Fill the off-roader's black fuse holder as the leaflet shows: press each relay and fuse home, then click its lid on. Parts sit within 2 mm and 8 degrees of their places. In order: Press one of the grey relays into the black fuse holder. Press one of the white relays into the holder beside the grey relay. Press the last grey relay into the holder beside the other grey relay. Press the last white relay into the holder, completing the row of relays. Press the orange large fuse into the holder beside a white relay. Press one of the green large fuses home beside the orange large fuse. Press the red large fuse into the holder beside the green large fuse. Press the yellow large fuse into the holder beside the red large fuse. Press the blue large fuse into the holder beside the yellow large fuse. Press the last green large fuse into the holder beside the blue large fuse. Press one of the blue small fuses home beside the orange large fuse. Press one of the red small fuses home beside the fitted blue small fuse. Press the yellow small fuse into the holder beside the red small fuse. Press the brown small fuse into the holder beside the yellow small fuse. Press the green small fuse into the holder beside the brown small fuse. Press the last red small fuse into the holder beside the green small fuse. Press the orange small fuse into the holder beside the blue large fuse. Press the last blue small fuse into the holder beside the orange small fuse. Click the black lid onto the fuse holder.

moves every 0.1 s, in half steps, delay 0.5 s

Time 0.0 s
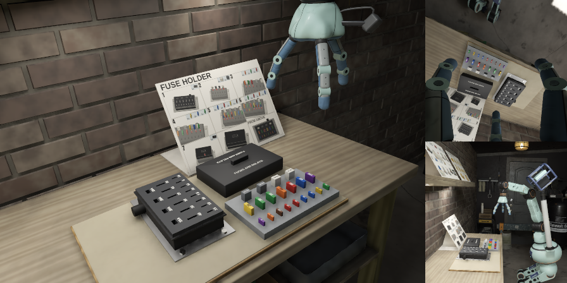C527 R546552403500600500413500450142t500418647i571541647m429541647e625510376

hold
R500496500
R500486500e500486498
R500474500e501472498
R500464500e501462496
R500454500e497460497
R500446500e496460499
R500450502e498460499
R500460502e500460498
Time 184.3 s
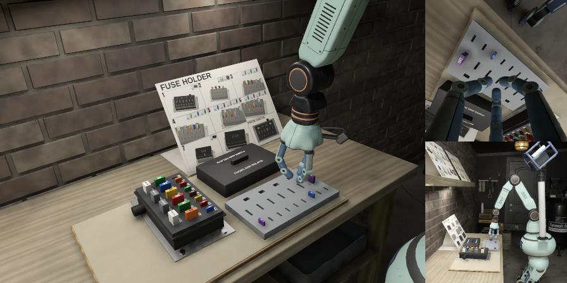C527 R550617427495600506424500435015t500484646i513508646m487508646e575477393

R500502500500500500500
hold
hold
R500510500t500498500i502501500m497501500
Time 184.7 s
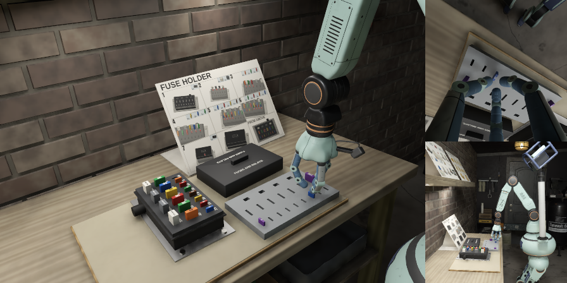C527 R555624426496600506418500442015t500484646i513508646m487508646e574480398

R502522500
R500524502
R500518502
R500510500
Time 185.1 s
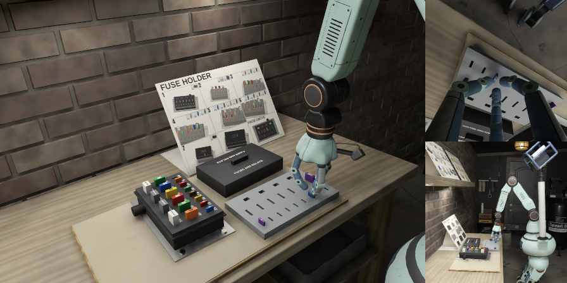C527 R555624426496600506418500442015t500484646i513508646m487508646e574480398

hold
Ri501500501
hold
Rt500505500i497498501m504498500
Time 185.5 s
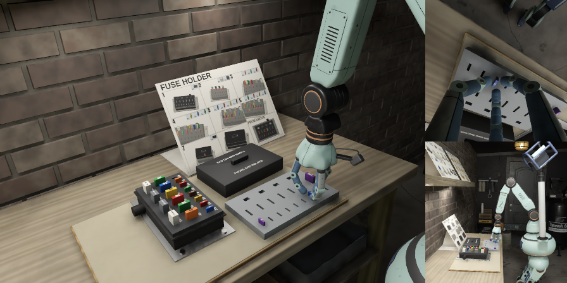C527 R555628426496600506418500442019t500482646i515509646m485509646e572483401

hold
Rt500505500i496498500m504498500
Rt500505500i495497500m504498500
Rt500505500i495497500m504498500
Rt500499500i500500499m504497500
Rt500511494i487492491m512492492
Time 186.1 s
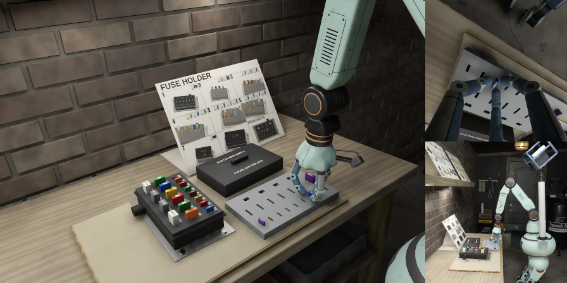C527 R555629426496600506418500442016t500484647i514508647m486508646e572483402

Rt500522486i474485480m524485481
Rt500530479i467480470m530481471
Ri471481472m528482472
hold
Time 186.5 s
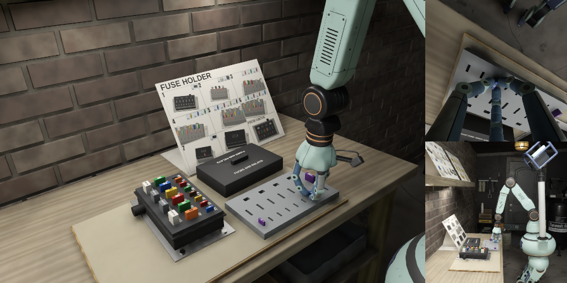C527 R556628426496600506418500442009t500488647i511506647m489507647e572483402

Ri472481473
Rt500527481
hold
hold
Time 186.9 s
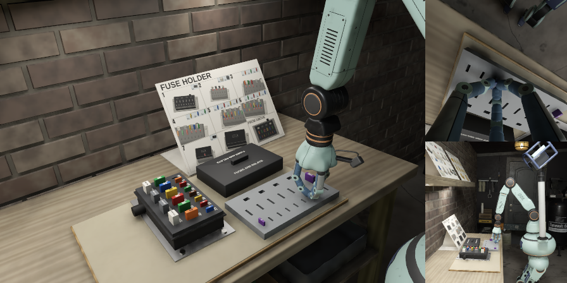C527 R555629426496600506418500442000t500490646i505505644m494505644e572483402

R500498500
hold
R500496500
R500494500
R500492500
R500492500
R500492500
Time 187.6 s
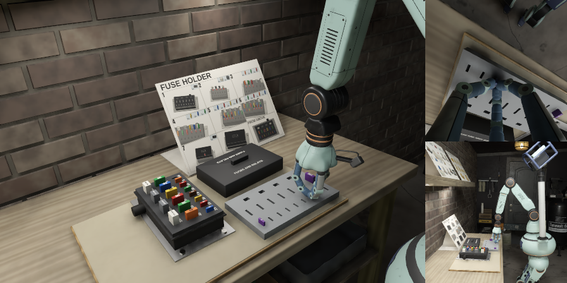C527 R555629426496600506418500442000t500490646i504505644m495505644e572483402

R500494500
R500496500
hold
hold
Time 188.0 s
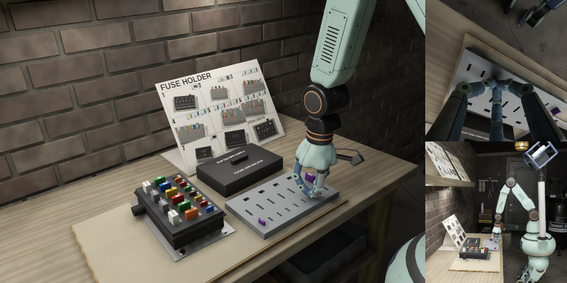C527 R555627426496600506418500442000t500490646i504505644m495505644e572482400

hold
R496484501500496500500
R488466501500492500500
R468454506500484500500
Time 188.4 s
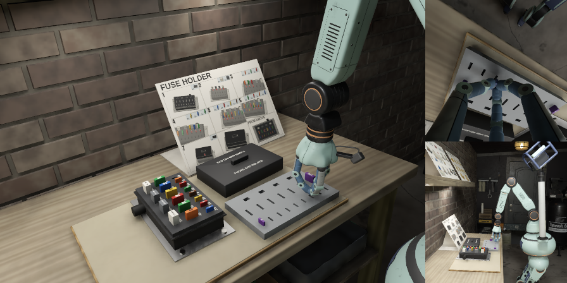C527 R555626426496600506418500442000t500490646i504505644m495505644e573481400

R445450512500474500500
R418454517500460500500
R398462520500450500500
R390474522500444500500
R386484523500440500500
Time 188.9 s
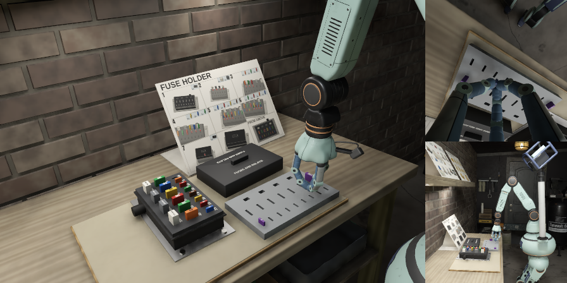C527 R554622426496600506420500440000t500490646i504505644m495505644e574479397

R388490522500438500500
R390496522500436502500
R390500523500436502500
R388502524500436502500
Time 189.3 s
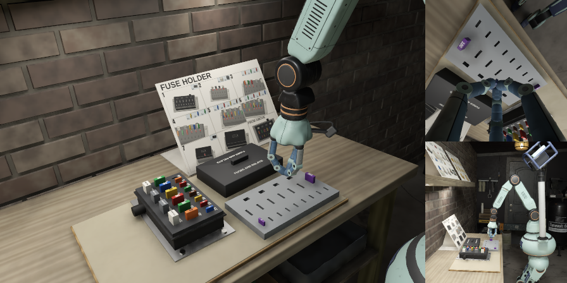C527 R534612430495600505445501417000t500490645i504505644m495505644e569478392

R386502523500438502500
R386500523502442501500
R394500521502450501500
R404502518500460502500
